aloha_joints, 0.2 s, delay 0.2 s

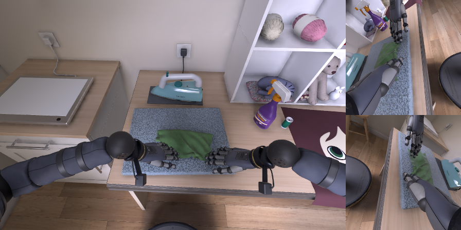R joints 18 66 -49 126 59 -54 -9, 351 -223 770, -8 -14 -99, 50 85 -17, 30, tips 55 104 74, 27 143 97, 5 153 102, -18 145 98, -40 122 85. L joints 38 41 -69 123 45 -70 11, 366 71 782, -8 16 -98, -46 87 18, 29, tips 55 -104 74, 27 -143 97, 4 -153 102, -18 -145 97, -40 -123 85. Torso joints 672. Base. Head 0 50. Camera 127 -1 1379, 64 0 -77, 0 -100 0
[0.667, 0.720, -1.198, 2.147, 0.792, -1.216, 0.190, 0.30, 0.055, -0.104, 0.074, 0.027, -0.143, 0.097, 0.004, -0.153, 0.102, -0.018, -0.145, 0.097, -0.040, -0.123, 0.085, 0.316, 1.161, -0.858, 2.195, 1.025, -0.947, -0.163, 0.31, 0.055, 0.104, 0.074, 0.027, 0.143, 0.097, 0.005, 0.153, 0.102, -0.018, 0.145, 0.098, -0.040, 0.122, 0.085, 0.672, 0.000, 0.000, 0.000, 0.000, 0.874]

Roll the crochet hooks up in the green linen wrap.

[0.650, 0.716, -1.207, 2.128, 0.774, -1.193, 0.182, 0.31, 0.055, -0.104, 0.074, 0.027, -0.143, 0.097, 0.004, -0.153, 0.102, -0.018, -0.145, 0.097, -0.039, -0.123, 0.085, 0.320, 1.154, -0.860, 2.192, 1.023, -0.959, -0.160, 0.30, 0.056, 0.104, 0.074, 0.027, 0.144, 0.097, 0.004, 0.151, 0.104, -0.018, 0.144, 0.098, -0.040, 0.123, 0.085, 0.672, 0.000, 0.000, 0.000, 0.000, 0.872]
